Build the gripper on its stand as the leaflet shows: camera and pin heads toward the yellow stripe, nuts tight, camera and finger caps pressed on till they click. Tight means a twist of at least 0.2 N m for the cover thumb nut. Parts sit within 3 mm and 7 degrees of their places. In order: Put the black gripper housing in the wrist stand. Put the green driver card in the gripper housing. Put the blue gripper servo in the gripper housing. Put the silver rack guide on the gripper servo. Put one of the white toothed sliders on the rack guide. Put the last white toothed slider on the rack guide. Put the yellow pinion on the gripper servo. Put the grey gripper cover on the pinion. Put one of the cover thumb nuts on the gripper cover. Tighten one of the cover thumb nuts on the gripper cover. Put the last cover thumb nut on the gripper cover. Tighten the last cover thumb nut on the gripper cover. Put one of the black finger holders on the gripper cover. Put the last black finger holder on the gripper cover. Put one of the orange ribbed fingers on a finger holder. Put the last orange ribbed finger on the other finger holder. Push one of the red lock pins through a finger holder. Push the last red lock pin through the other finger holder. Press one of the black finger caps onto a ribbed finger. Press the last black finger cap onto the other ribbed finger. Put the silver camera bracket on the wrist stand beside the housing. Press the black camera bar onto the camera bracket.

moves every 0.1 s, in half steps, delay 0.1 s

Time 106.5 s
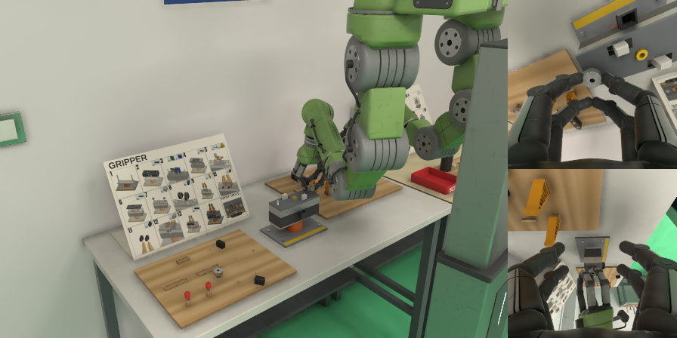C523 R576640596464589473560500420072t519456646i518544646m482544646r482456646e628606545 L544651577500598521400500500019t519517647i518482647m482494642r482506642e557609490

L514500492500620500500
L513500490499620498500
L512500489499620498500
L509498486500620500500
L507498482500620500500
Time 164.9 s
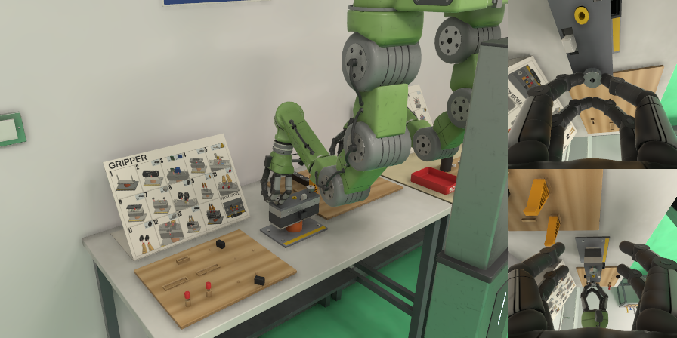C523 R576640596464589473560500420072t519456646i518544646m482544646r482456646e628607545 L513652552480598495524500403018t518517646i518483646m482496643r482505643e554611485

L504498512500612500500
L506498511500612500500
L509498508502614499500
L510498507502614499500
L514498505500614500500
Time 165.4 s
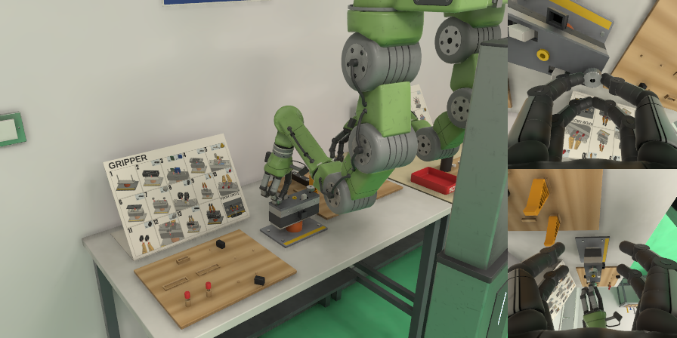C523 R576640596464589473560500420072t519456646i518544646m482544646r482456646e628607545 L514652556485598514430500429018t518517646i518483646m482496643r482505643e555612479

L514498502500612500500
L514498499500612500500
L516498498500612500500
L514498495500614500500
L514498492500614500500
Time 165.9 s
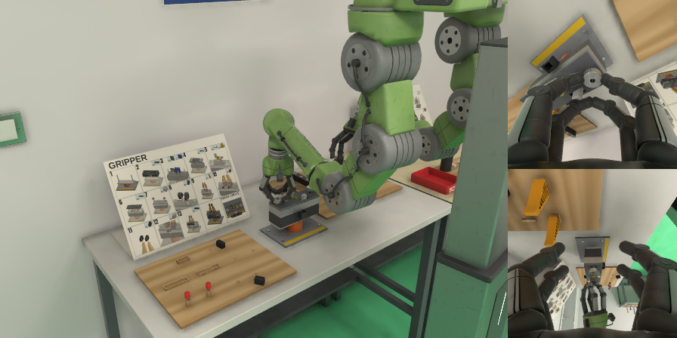C523 R576640596464589473560500420072t519456646i518544646m482544646r482456646e628607545 L518652557504598520402499521018t518517646i518483646m482496643r482505643e553609480

L513498490500614500500
L510498487500614500500
L509498486500614500500
L506498485500614500500
L502498483500614500500
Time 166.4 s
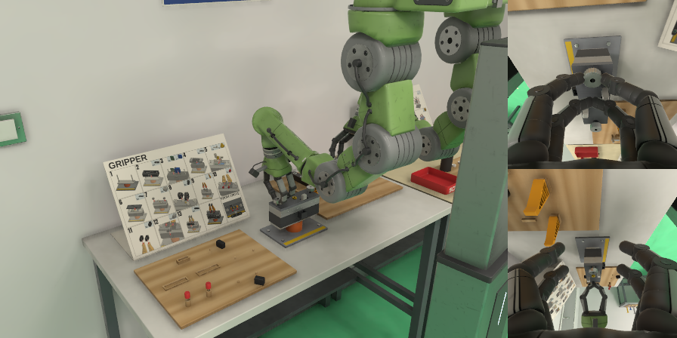C523 R576640596464589473560500420072t519456646i518544646m482544646r482456646e628607545 L521652554519598508465500594018t518517646i518483646m482496643r482505643e549603486

L499498483500614500500
L498498484500614500500
L496498485500612500500
L498498487500596500500
L497498490501574502500
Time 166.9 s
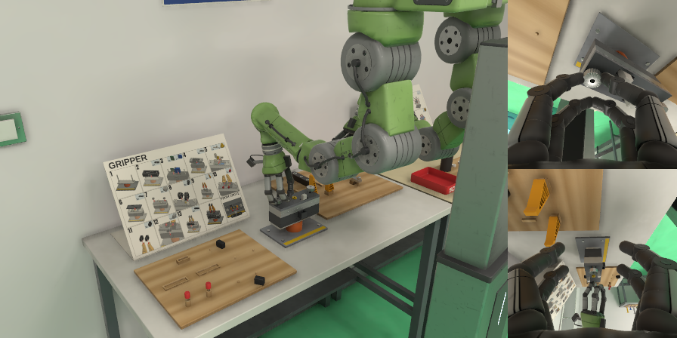C523 R576640596464589473560500420072t519456646i518544646m482544646r482456646e628607545 L520652550517598488559500581018t520516645i518483646m482496643r482505643e547595491

L497498492501542502500
hold
hold
hold
L498498497500514500500
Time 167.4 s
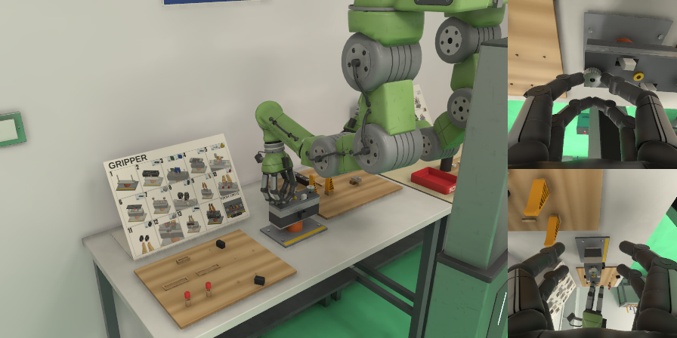C523 R576640596464589473560500420072t519456646i518544646m482544646r482456646e628607545 L519652550513598484577500564017t520516645i518483646m482496643r482505643e548593491

L498498497500526500500
L498498497500522500500
Li501547467
L500498497
Li501547467
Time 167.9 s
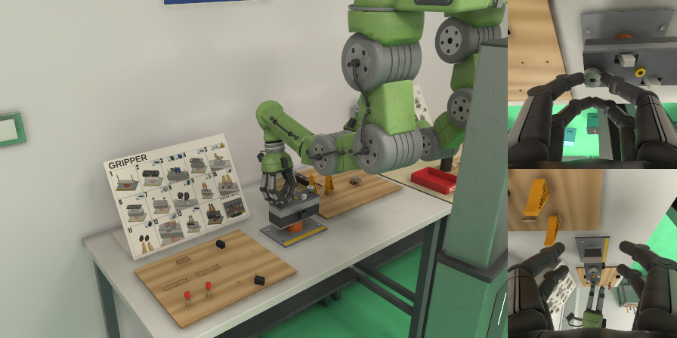C523 R576640596464589473560500420072t519456646i518544646m482544646r482456646e628607545 L519652549511598483584500554018t520516645i518483646m482496643r482505643e548592492

L500498497500506500500i501547467
L499498496500516500500i502547467
L498498497500526500500i502547467
L498498497501522502500i502547467
Lt498467481i502547467
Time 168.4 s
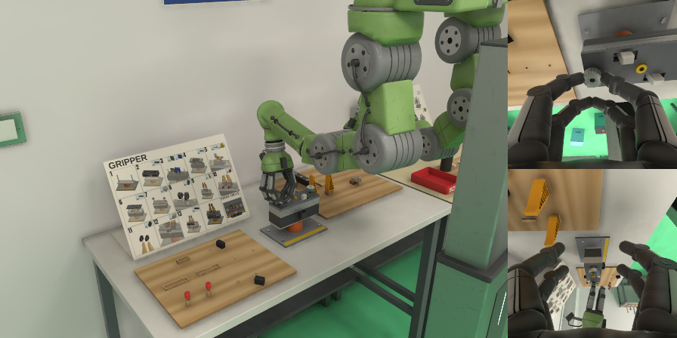C523 R576640596464589473560500420072t519456646i518544646m482544646r482456646e628607545 L519652549509598481590500544018t520516645i518483646m482496643r482505643e548592492

L500498497i502547467
Li502547467
R501500502t500503500i500497500m500497500r500503500 Lt498474487i502538478m500529480r500471481
R505506514503496500500t500509500i500491500m500491500r500509500 Lt499491497i501514495m500511495r500489495
R509514531506488498500t500512500i500488500m500488500r500512500 L500496497t500501500i500500501m500500501r500500501
R514526555511478494500t500511500i500488500m500489500r500512500 Lt500501500i500499500m500499500r500501500
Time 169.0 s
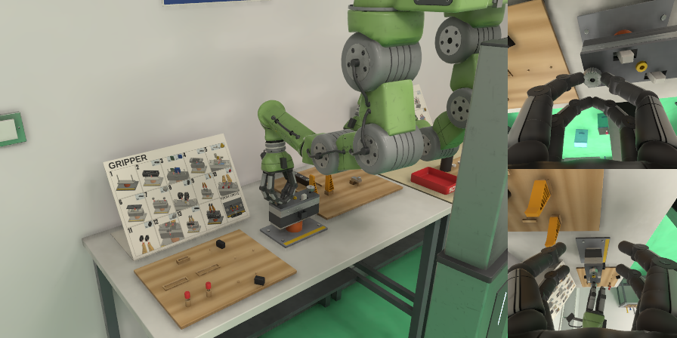C523 R577641598464589473561501421061t519462646i518539646m482539646r482461646e627606548 L519651549508598482590500543019t520517646i518482646m482495644r482506643e548592492

R517536575517468492500t500503500i500494500m500494500r500505500 Lt500501499i500499499m500499499r500501499
R522544591520458490500t500501500i500499500m500499500r500501500 Lt500501499i500499499m500499499r500501499
R525548602522452489500t500501500i500498500m500499500r500502500 Lt500505499i500495499m500493500r500507500
R527548605523448487500t500506499i500493499m500493499r500507499 Lt499513501i500488500m500481502r500518502
R525546602520448487500t500501500i500499500m500499500r500501500e484492542 Lt498517501i500484500m500475503r500524503e498486501
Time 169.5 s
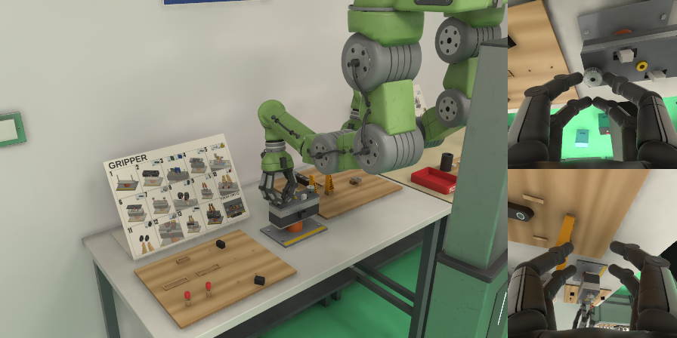C523 R582652620480595476584504446046t519469646i518531646m482531646r482469646e621602566 L518651549508598482591500543029t520523645i518478646m482490644r482511643e548592492

R522540589516456488500t500504499i500494499m500494499r500506499 Lt499515501i500485500m500477502r500523502
R518534577512464489500t500499501i500502501m500502501r500498501e479472561 L500496497t499507500i500492500m500485501r500515501e498496501
R514524558510476493500e487482532 L499478496500498500500t500501500e498488501
R509518538508484497500e490486530 L497458492500492500500m500496500e498488501
R506508518t500499500m500501500r500499500 L488448474504472502500
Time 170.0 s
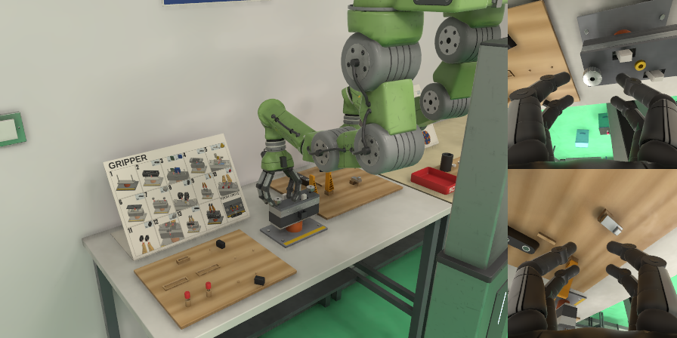C523 R587661641495598482597500476042t519471647i518528647m482529647r482471647e616597580 L518649549508598482590500543060t519538646i518463646m482464646r482537646e548588491

L475450454505448504500
R502498496e499504498 L460468427505422504500e504496449
Re497502500 L448482412505404504500
R500498497502500499500 L442494404506394501500
L442496404504392499500
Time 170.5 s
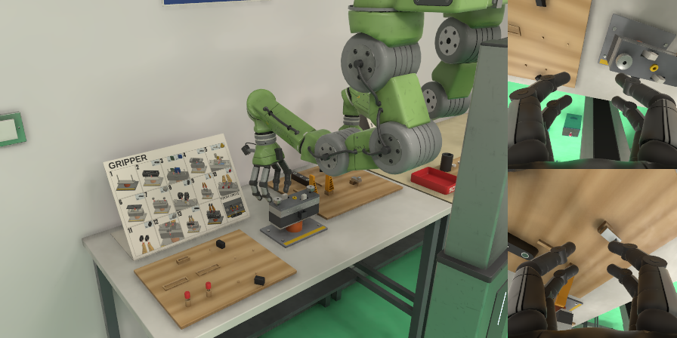C523 R588662642496598483598500478043t519470647i518529647m482529647r482471647e616597580 L509640534513599494549499587059t519538646i518463646m482462646r482537646e550590478

L442500404502390493500e508516461
L442500404503390490500e503510470
L443502405500398487500e496506478
R500498497 L447502410499408486500e489500486
L456500426499430488500e486496491
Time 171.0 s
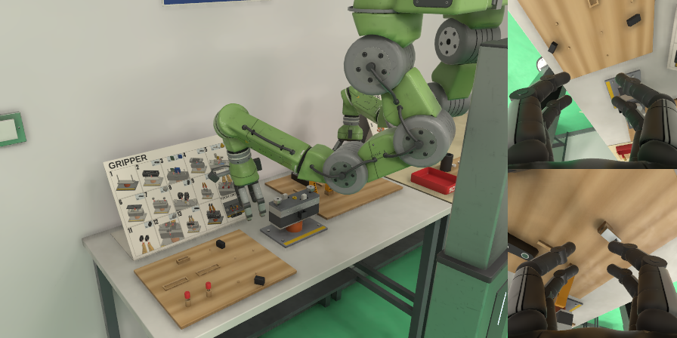C523 R588662642496598483598500478043t519470647i518529647m482529647r482471647e616597580 L494640511518598512459496591059t519538646i518463646m482462646r482537646e551593470

L469500446498454491500e486498495
L484500472498478494500e490500497
L494500489499492498500e494500499
Le498500501
hold
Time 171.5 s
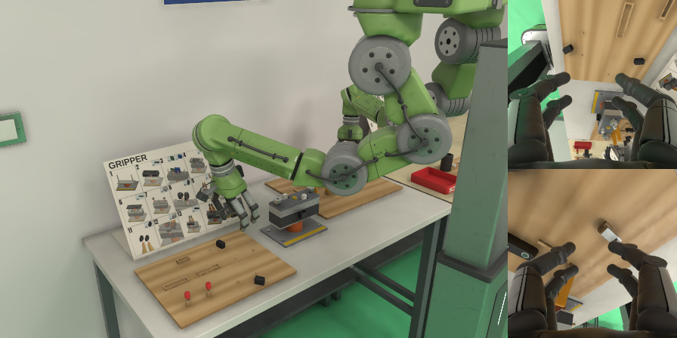C523 R588662642496598483598500478043t519470647i518529647m482529647r482471647e616597580 L489640502520596518434500575059t519538646i518463646m482462646r482537646e549593469

L502498499
hold
R500498497
R499498496
hold
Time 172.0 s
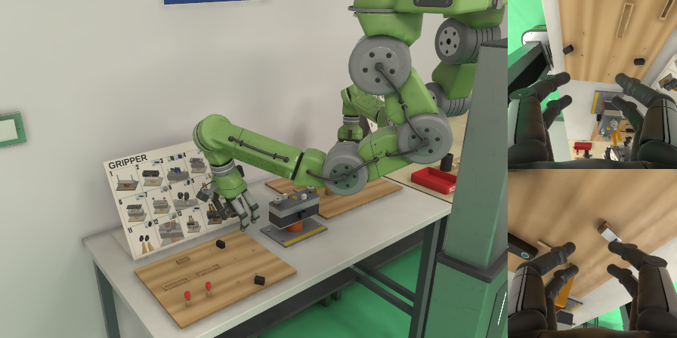C523 R588662642496598483598500478043t519470647i518529647m482529647r482471647e616597580 L489640502519597518434500575059t519538646i518463646m482462646r482537646e549592469

hold
hold
B502497502
B509487508
B518474517
B527462525
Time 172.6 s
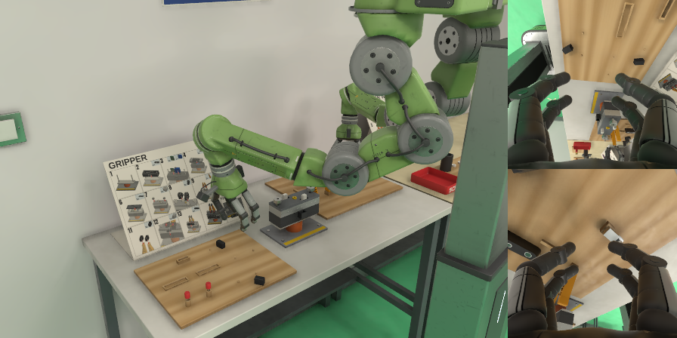C523 R585661645497599484598500481043t519470647i518529647m482529647r482471647e615597586 L489640503519596519432499573059t519538646i518463646m482462646r482537646e551592474

B532455529
B532454530
B529459527
B522469521
B513482512
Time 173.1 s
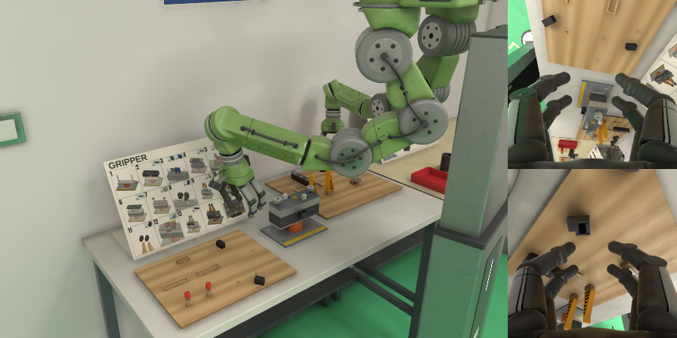C523 R575663672498598482599500490043t519470647i518529647m482529647r482471647e610597611 L493639521517597519426500567059t519538646i518463646m482462646r482537646e557592494

hold
hold
hold
hold
hold
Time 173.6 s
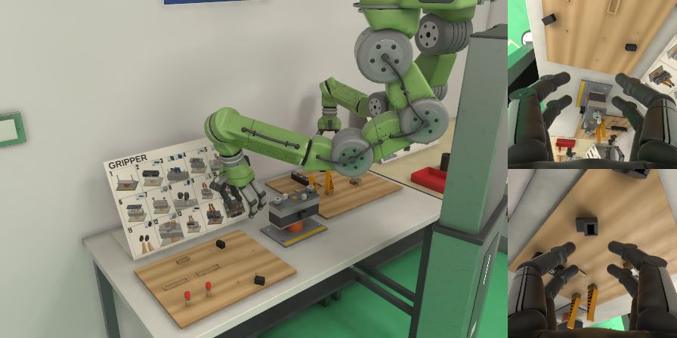C523 R573661670499599483600500491043t519470647i518529647m482529647r482471647e609597613 L493640518517596520425499566059t519538646i518463646m482462646r482537646e557592495

hold
hold
hold
hold
R501510492
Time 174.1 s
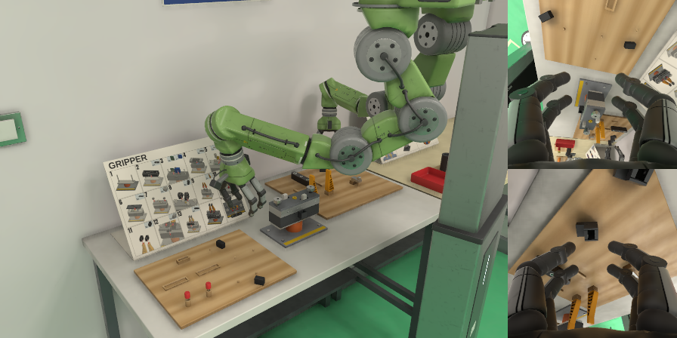C523 R573662671498598483600500491043t519470647i518529647m482529647r482471647e610597613 L493640520517597520425500566059t519538646i518463646m482462646r482537646e557592495

R500526493
R498534494
R499530498
R500518500
hold
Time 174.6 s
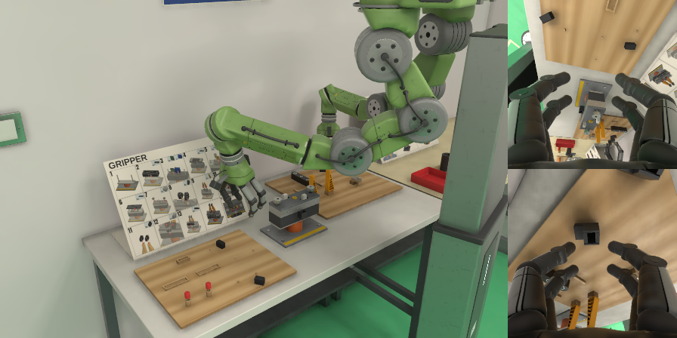C523 R573669670499598482600500491043t519470647i518529647m482529647r482471647e609599613 L492640520517597520425500566059t519538646i518463646m482462646r482537646e557592495

hold
R502498496
R500500497t500503500i500497500m500497500r500503500
R500512500t500509500i500491500m500492500r500509500
R501524502501498502500t500512500i500487500m500488500r500512500
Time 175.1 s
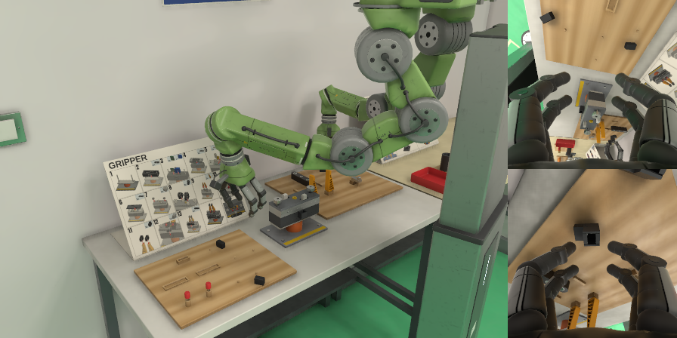C523 R573670670498599483600500491036t519474647i518526647m482526647r482474647e609599613 L493640520517597520425500566059t519538646i518463646m482462646r482537646e557592495

R503528500t500512500i500487500m500488500r500512500
R502522499t500502499i500497499m500498499r500503499
R502512499t500506498i500490496m500492497r500509497
Rt500512495i500481492m500485493r500516493
Rt500516493i500477490m500480491r500520491
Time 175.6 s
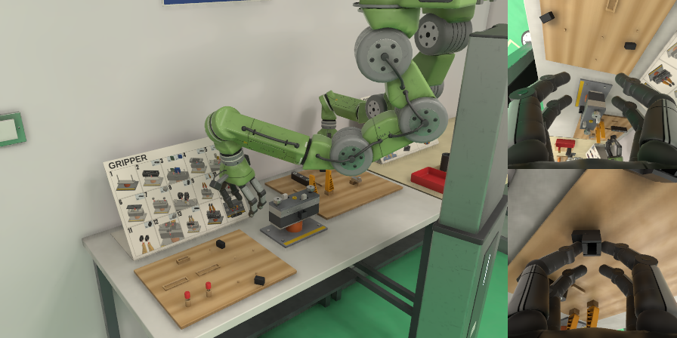C523 R573674671498599483600501492020t519482646i518517646m482512644r482490644e609600613 L493640520517597520425500566059t519538646i518463646m482462646r482537646e557592495

hold
Rt500517493i500477490m500490496
Rt500516494r500510496
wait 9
R500482493
R495464484500504500500
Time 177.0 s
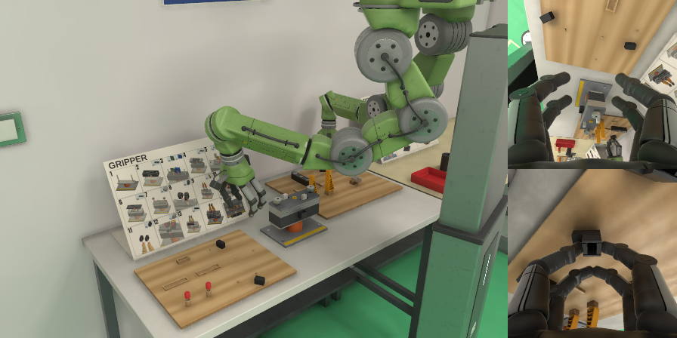C523 R573674670498599483600501492019t519483646i518517646m482506642r482495642e609600613 L493640520517597520425500566059t519538646i518463646m482462646r482537646e557592495

R483448461500508500500
R471442429500514500500
R460438402502518499500
R452438384500524497500
R447442374499526498500
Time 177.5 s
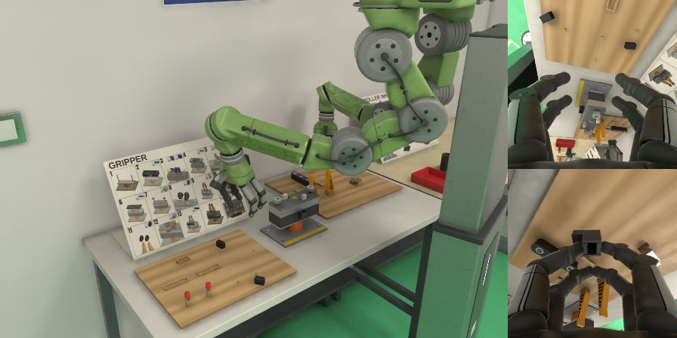C523 R565659652496599486598501478018t519483646i518517646m482506642r482495642e612603598 L493640520517597520425500566059t519538646i518463646m482462646r482537646e557592495

R446446373497528500500
R445452371497528500500
R443458370498530501500
R442464368498530501500
R443466365497530500500
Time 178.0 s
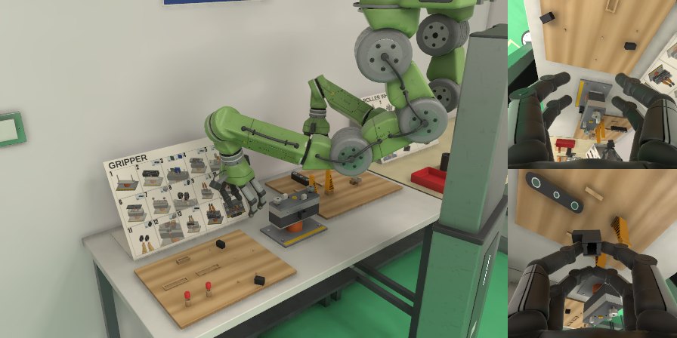C523 R550648619492599488589501455019t519483646i518517646m482506642r482495642e614606582 L492640520517597520425500566059t519538646i518463646m482462646r482537646e557592495

R443468365497530500500
R443470365497530502500
R445472366497530502500
R443472365497530502500
R444474367497528502500
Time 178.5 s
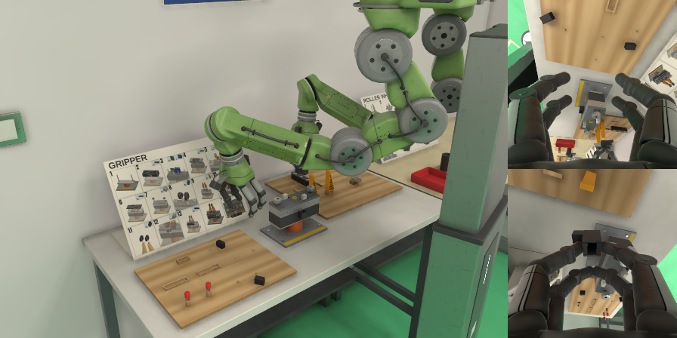C523 R535640585489599490574501433018t519483646i518517646m482506642r482495642e611608575 L492640519517597520425500566059t519538646i518463646m482462646r482537646e557592495

R444478367497526502500
R450490378497522502500
R458502399497518502500
R472518431497512502500
R485528464498508501500
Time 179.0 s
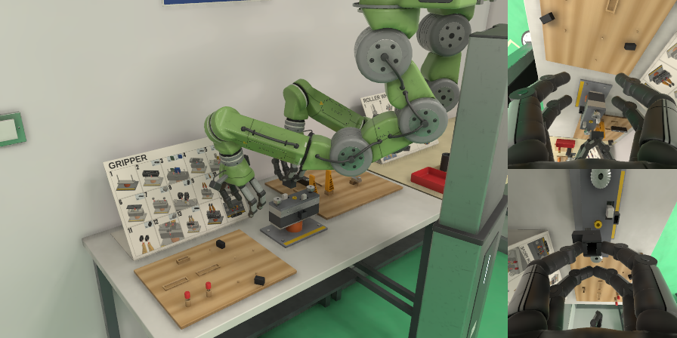C523 R523639558486599491561501421018t519483646i518517646m482506642r482495642e602608568 L492640519517597520425500566059t519538646i518463646m482462646r482537646e557592495

R496522485
hold
R503500500498500501500
hold
hold
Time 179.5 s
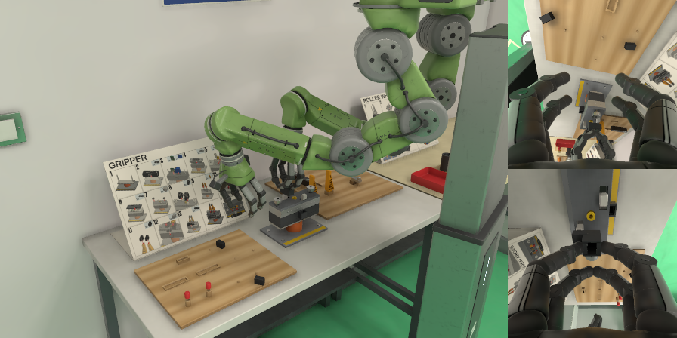C523 R522643556486599491559501420018t519483646i518517646m482506642r482495642e602609567 L492640519517597520425500566059t519538646i518463646m482462646r482537646e557592495

hold
hold
R504498502
R505498504
hold
hold
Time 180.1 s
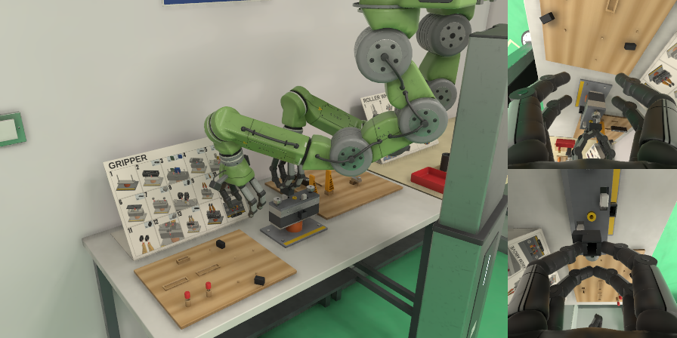C523 R522642556486599491559501420018t519483646i518517646m482506642r482495642e602609567 L492640519517596520425500566059t519538646i518463646m482462646r482537646e557592495

hold
R501502502
R501506502
R502510503
R503510500
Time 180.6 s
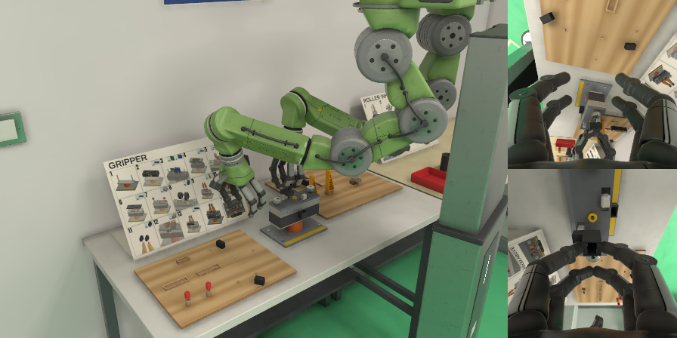C523 R522644557486599491560501420018t519483646i518517646m482506642r482495642e602610568 L492640519517596520425500566059t519538646i518463646m482462646r482537646e557592495

R503510500
R503510500
R503512500
R503512500
R503510500
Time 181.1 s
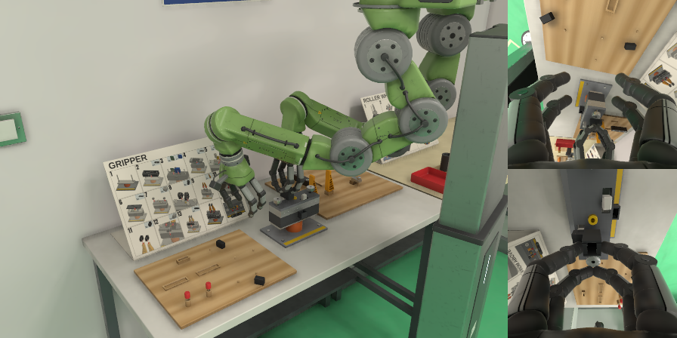C523 R522647557486599491560501420018t519483646i518517646m482506642r482495642e603611568 L492640519517596520425500566059t519538646i518463646m482462646r482537646e557592495

R503508500
R503504500
Rt500517493i500477491
hold
hold
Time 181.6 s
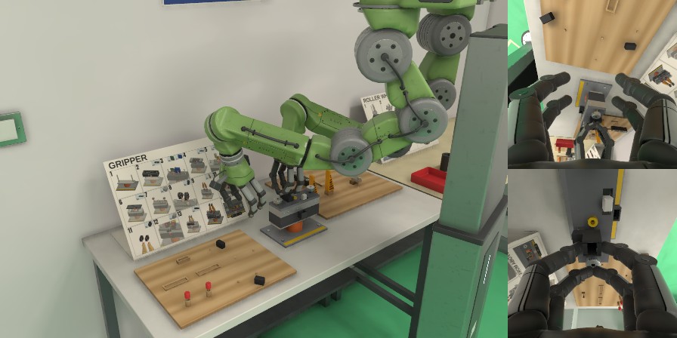C523 R522648557486599491560501420018t519484646i518518647m482506642r482495642e604611568 L492640519517596520425500566059t519538646i518463646m482462646r482537646e557592495

hold
Rt500509497i500486496m500494498r500505498
R503498500t500501500i500498500m500499500r500501500
Rt500499500i500501500m500501500r500499500
Rt500498500m500501500r500499500
Rt500498499i500501499m500502499r500498499
R501494502t500498500i500502500m500503500r500498500
R501480502t500492500i500508499m500512502r500487502
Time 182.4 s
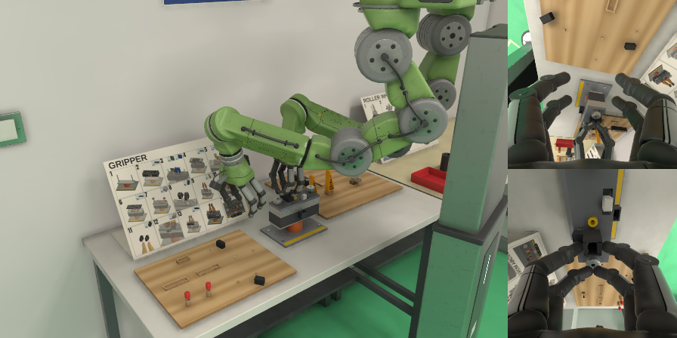C523 R522648557486599491559501420025t519480646i518521647m482509642r482492642e603611568 L492640519517596520425500566059t519538646i518463646m482462646r482537646e557592495

R504464505t500490500i500510499m500517503r500482503
R515464523500498500500i500507499m500516503r500483503
R528472547500496500500i500503500r500488502
R543482580500492500500m500506501
R556488606500490500500m500503501
